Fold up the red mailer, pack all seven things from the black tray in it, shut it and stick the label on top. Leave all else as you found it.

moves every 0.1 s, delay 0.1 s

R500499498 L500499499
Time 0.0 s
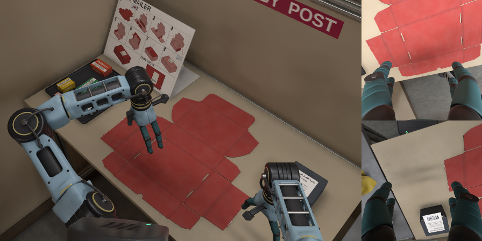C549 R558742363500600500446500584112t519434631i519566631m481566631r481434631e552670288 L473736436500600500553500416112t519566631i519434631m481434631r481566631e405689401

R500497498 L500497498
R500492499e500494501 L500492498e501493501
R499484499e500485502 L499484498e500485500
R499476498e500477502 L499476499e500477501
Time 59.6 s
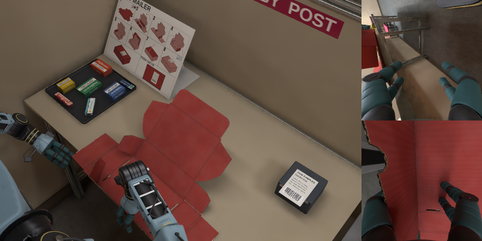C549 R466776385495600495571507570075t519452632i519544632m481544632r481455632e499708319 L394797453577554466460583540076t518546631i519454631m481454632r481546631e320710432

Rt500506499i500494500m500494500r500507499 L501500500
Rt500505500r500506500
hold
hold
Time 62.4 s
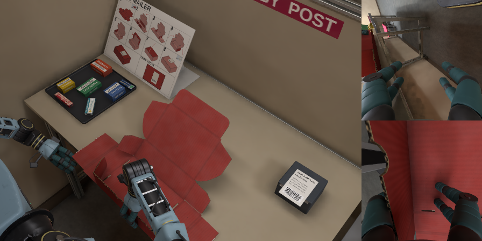C549 R468777387495600495571507570053t519465631i519534629m481533629r481465631e499708320 L400799448577555466460582541076t518546631i519454631m481454632r481546631e320713430

R495508493t500485500i500515501m500515501r500485500 L500460499501500501500
R495507493t500484500i500517502m500517502r500483500 L501455498503500502500
R496507494t500490500i500517501m500517501r500484499 L505453496504500504500
Rt500498500i500515501m500516501r500493499 L508451493505501505500
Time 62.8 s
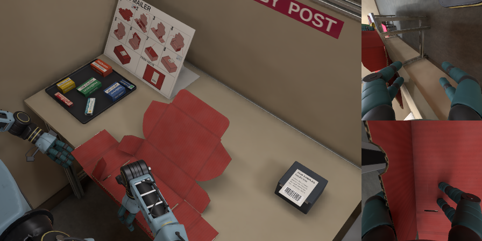C549 R467777386495600495571507570072t519453631i519541630m481541630r481455631e499708319 L399787448576556468458581542076t518546631i519454631m481454632r481546631e314703433

Rt500502500i500513500m500514500r500501500 L513451488505501506500m500500499
Ri500513499r500504500 L518451484507502508500m500499499
Ri500511499m500512499 L523454479508503511500
L525457477510503513500
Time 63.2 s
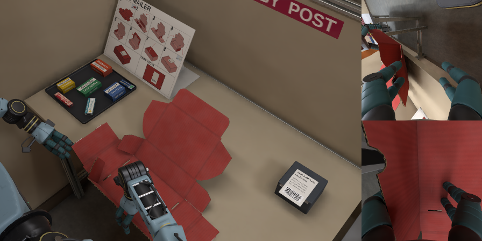C549 R466776385495600495571507570081t519451631i519549631m481548631r481449631e499708319 L402770445571565472452574548076t518546631i519454631m481456631r481546631e310686437

R502509499i500505499 L521469482508501511500m500497500
Ri500495500 Lm500497500
Ri500492500 L506495498m500496500
Ri500492500
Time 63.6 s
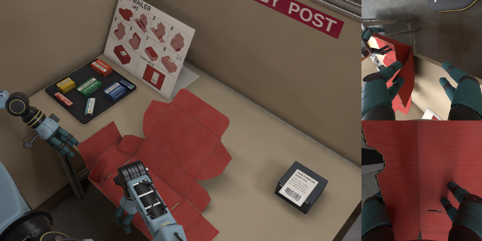C549 R466776385496600495571506570088t519452631i519556630m481548631r481451631e499708319 L409758438561576478444561556076t518546631i519454631m481455631r481546631e310679439

hold
Lm500496500
hold
Ri500499501 L503501500
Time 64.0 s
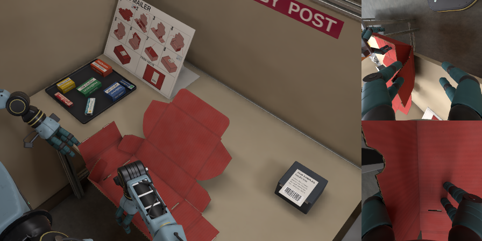C549 R466776385496600495571506570081t519452631i519549630m481548631r481451631e499708319 L409758438561576478444561556076t518546631i519454631m481454631r481546631e310680439

Rt500501501 L504501501m500497499
hold
L503501501
hold
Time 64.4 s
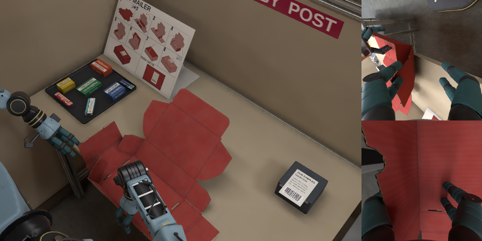C549 R466776385496600495571506570081t519452631i519549631m481548631r481451631e499708319 L409758438561576477444562556076t518546631i519454631m481453631r481546631e310680439

Lm500498500
Lm500499500
Rt500500499i500498500m500503500r500503500 L503499499501500501500
Rt500505500i500489501m500491501r500511501 L509494494503500503500
R503509500 L516489488505500506500t500499500i500501500m500502501r500499500
Rt500506500i500489500m500489500r500511500 L521485484507501509500m500501501
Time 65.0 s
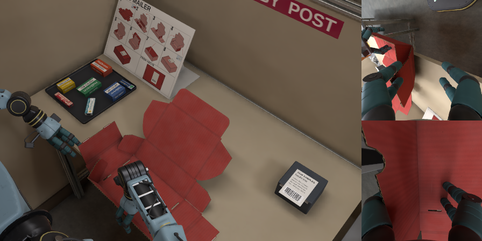C549 R466777385496600495571506570079t519453631i519547631m481547631r481454631e499708319 L410758438560577478444560557076t518546631i519454631m481453631r481546631e310681439

R502509498t500505500i500489500m500490500r500508500 L521484483508501510500m500502501
R501510498 L520486483508500510500m500499500e518526506
R501510499 L519489484507500508500t500499500i500502500m500501500
R501510499 L518492484505500507500t500495500i500507500m500506500r500494500
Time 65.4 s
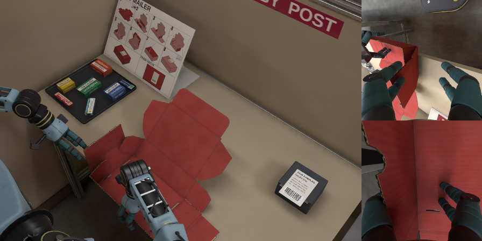C549 R467776386495600495571507570069t519458631i519542631m481543631r481461631e499708319 L416753433553584484439550561074t518545631i519455631m481457632r481545631e314688441

R502510499 L516494485504501506500t500493500i500510500m500509500r500490500
R502510499i500495501 L513496488503501505500t500500499i500499500m500497500r500500499
R502510499 L512497489503501505500t500503500i500496500m500492500
R502510499 L512498488501501505500m500489499r500505500
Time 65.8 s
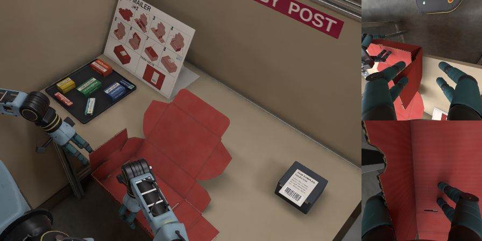C549 R467777387495600495571507570063t519459631i519538630m481539630r481463631e499708320 L421750428545589490435541565063t518540631i519461631m481464632r481539632e322697442

L514498486499502506500m500490499
R501510499 L517500484497503507500
R501510498 L519502483496504508500t500502500i500497500m500491499r500502500
L519507483495504508500i500498500
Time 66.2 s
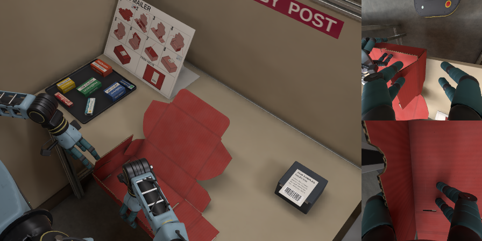C549 R468777387495600495571507570060t519459631i519535631m481536630r481464631e499708320 L426750423538592489434536566072t518544631i519456631m481457631r481544631e330704443

L518512484494504507500i500498500m500491499
L515517486494503506500
L513518488495502505500
L509516491496502504500m500496500
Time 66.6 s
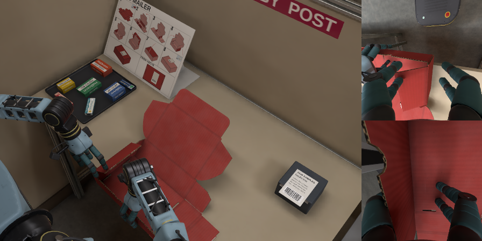C549 R468777387495600495571507570060t519459631i519535631m481536630r481464631e499708320 L431753417529594481434534567075t518546631i519454631m481452631r481545631e341710443

L506513493497502504500m500498500
L503509496m500499500
Lm500501500
Lm500502501
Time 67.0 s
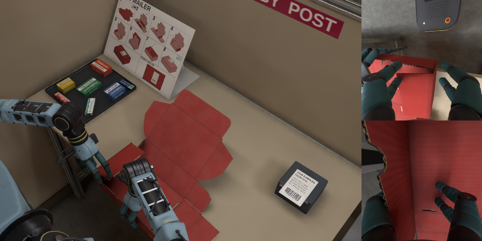C549 R468777387495600495571507570059t519459631i519535631m481535630r481464631e499708320 L434758415524594476434534567076t518546631i519454631m481449630r481545631e346713441

Lm500504501
Lm500505501
R500508497 Lm500506501
R499501496
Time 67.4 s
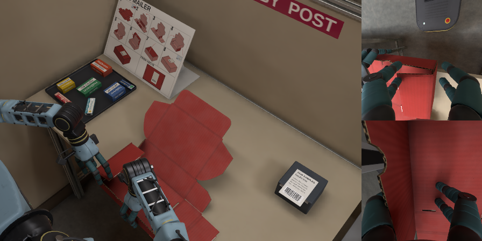C549 R468777387495600495571507570059t519459631i519534631m481535630r481464631e499708320 L434758414524594476434534567076t518546631i519454631m481450631r481545631e346713441

R498491495t500508499i500494500m500493500r500509499 Lm500507501
R497475494 Lm500507500
R498458494500500502500t500508499i500492499m500492499r500508499e511484496 L500500499500500500500m500507500
R507444489502500503500t500499500i500505500m500505500r500494500 Lm500507500
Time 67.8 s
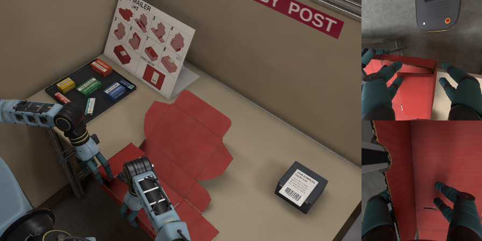C549 R468773387493600494571509570050t519465631i519531631m481531631r481470631e499707319 L434759415524594476434534567076t518546631i519454631m481452631r481545631e346713441

R513449488503500503500t500497501r500492501 L499500499
R511468491t500497501m500507501r500491501
Rr500496500
Rr500499500
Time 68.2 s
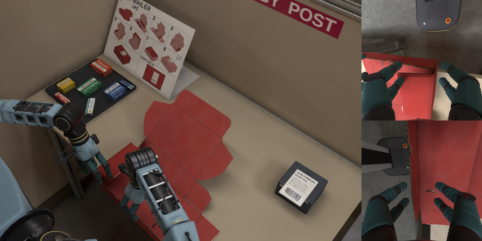C549 R471757383491600497570509570055t519464631i519535631m481535631r481464631e504700314 L434758414525594476434534567076t518546631i519454631m481456631r481545631e346713441

Rr500501500
R500497499501500500500 L499500500500500500500m500502501
R501491498 L497500500
R512485494507501504500t500501500i500499500m500499500r500501500
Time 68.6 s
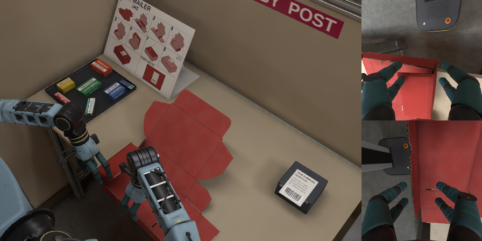C549 R471756383490599497570509570056t519464631i519536631m481536631r481463631e504700314 L434758415525594476434534567076t518546631i519454631m481456631r481545631e346713441

R536481486520501514500r500501500 L497500499
R559479484531503522500t500502500i500497500m500497500r500503500 Lm500502500
R575480491536507524500t500505499i500492499m500492499r500508499
R581483505535511524500t500501500i500498500m500498500r500502500
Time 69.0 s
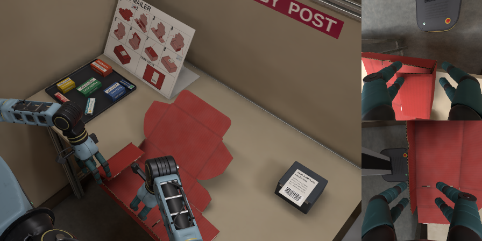C549 R481750380476596516570505571054t519465631i519535631m481535631r481464631e506694296 L433758415525594476434535567076t518546631i519454631m481455631r481545631e345713442

R583487517532514523500t500501500 Lm500501500
R577493524528519524500r500499500
R562501526519528527500m500501500 Lm500499500
R547509527510535531500
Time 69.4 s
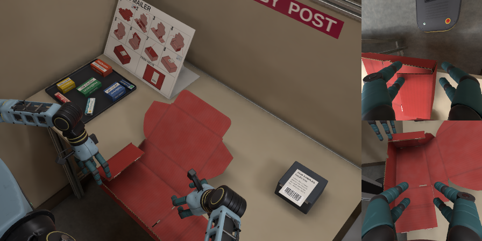C549 R508744385457572555580502560049t519467631i519532631m481532631r481467631e503691285 L433758414525594476434535567076t518546631i519454631m481456631r481545631e345713442

R536514527504539534500e497522518
R532516528502540536500t500501500i500499500m500499500e495521517
R530516528501541536500
R530519529500538535500t500502500i500497500m500497500r500503500
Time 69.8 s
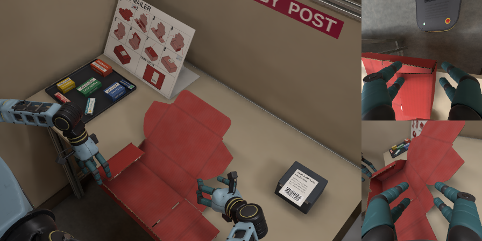C549 R523747394461551576592528528049t519467631i519533631m481533631r481467631e502699291 L433758415525594476434534567076t518546631i519454631m481456631r481545631e345713442

R530527530500532529500t500505499i500492499m500492499r500508499 Lm500499500
R524530530501523522500t500502500i500498500m500497500r500502500
R508522527502512514500t500508499i500489498m500489498r500511498
R491511525504502510500t500501500i500499500m500499500r500501500 Lm500499500
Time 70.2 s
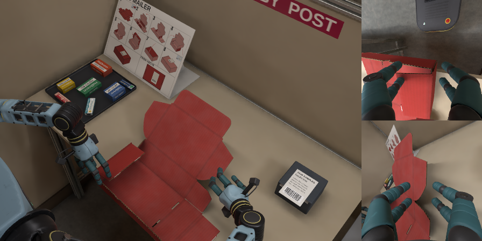C549 R535756406480537591575565490041t519471631i519528630m481528631r481472630e500708301 L433758414525594476434534567076t518546631i519454631m481455631r481545631e345713442

R476504527507495508500t500507499i500489498m500488498r500512498e488516532
R469502530509491509500t500500501i500500501m500500501r500500501e485516540
R468502532509491509500t500508499i500489498m500489498r500511498e484512546
R473501527508492507500t500503501i500499501m500500501r500501501
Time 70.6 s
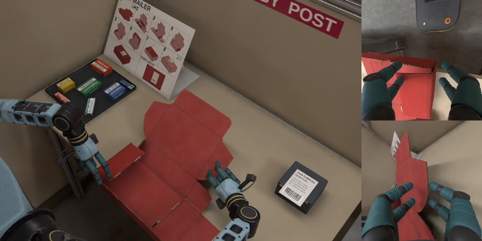C549 R530759415473527592567575497029t519476630i519521630m481520630r481479630e496713313 L433758414525594476434534567076t518546631i519454631m481454631r481545631e345713442

R482499516506494504500t500502500m500498500
R490498505503497500500t500507499i500491498m500490498r500509498
R497497500501499499500t500504500i500497501m500497501r500503501
Ri500503501m500498501
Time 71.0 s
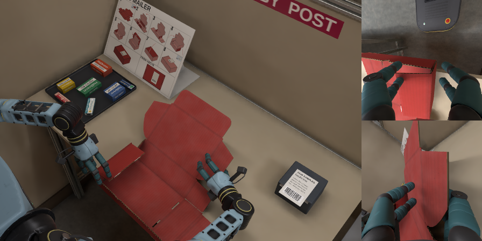C549 R523759423465518592562578508022t519480631i519518630m481517630r481482630e493715324 L433758415525594476434535567076t518546631i519454631m481454631r481545631e345713442

R499499499t500503501m500504502r500501502
Rr500503501
Rt500504500m500503500r500504500
Rt500505500r500505500
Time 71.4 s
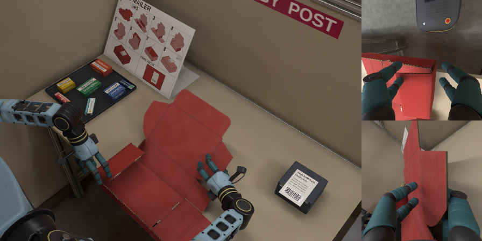C549 R523758423465518592562578509018t519485631i519519631m481516631r481485631e493715324 L433758415525594476434534567076t518546631i519454631m481454631r481545631e345713442

Rt500505500r500505500 Lm500501501
Rt500505500r500505500
Rt500505500r500505500
Rt500505500r500504500 Lm500502500
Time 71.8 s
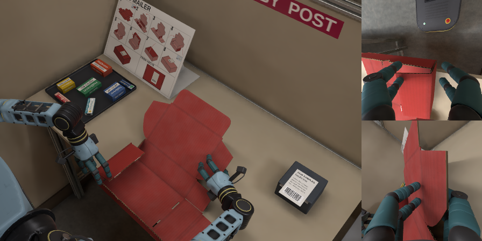C549 R523759423465518592562578509014t519491631i519521631m481518631r481492631e493715324 L433758415525594476434535566076t518546631i519454631m481454631r481545631e345713442

Rt500506497i500489497m500489497r500510496
Rt500502500i500498500m500498500r500502500
Ri500496500m500496500r500499500
R498498498501499499500t500503499i500494499m500493498r500508497
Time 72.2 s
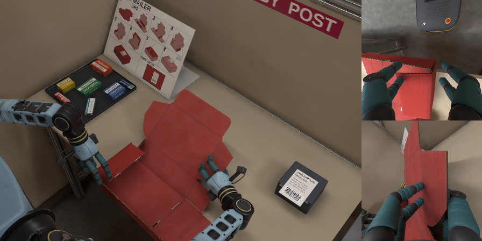C549 R523759423465518592562578509003t519497630i519516630m481514630r481497630e493715324 L433758415525594476434535567076t518546631i519454631m481454631r481545631e345713442

R495496496503498497500t500512493i500480492m500480491r500520488
R491492493506495492500t500519487i500470483m500470482r500530478
R486486488511492485500m500470481r500529478
R481481483516490479500t500515490r500528479
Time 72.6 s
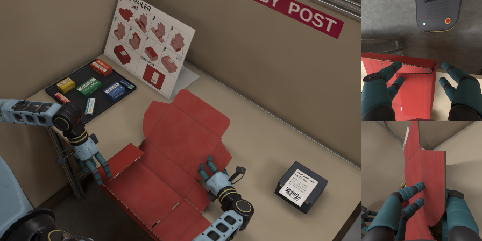C549 R522757422463517591565575513000t519500628i519513630m481513630r481499629e493715322 L433758415525594476434535567076t518546631i519454631m481454631r481545631e345713442

R476479478520489475500
R474479475521488473500t500514492
R472482473521489471500e498504465
R471486473520491471500e496503464
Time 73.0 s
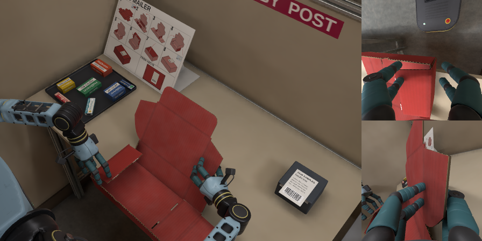C549 R515751416457510590578554532000t519501627i519513629m481512630r481499630e492718311 L433758414525594476434535567076t518546631i519454631m481454631r481545631e345713442

R472490474517494472500t500512494i500471483
R475494477514496476500
R482497483510497482500
R488500490506498488500t499510495i500470482m500470481 Lm500501500
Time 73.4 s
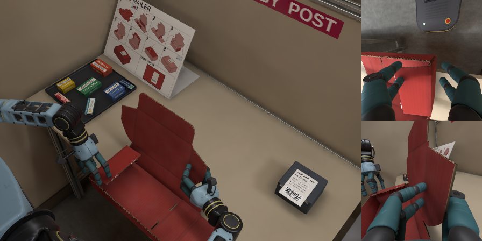C549 R505746406452504588587512547000t519502626i519515630m481512630r481499629e489720298 L433758414525594476434535567076t518546631i519454631m481455631r481545631e345713442

R493501496
R496501499
hold
hold
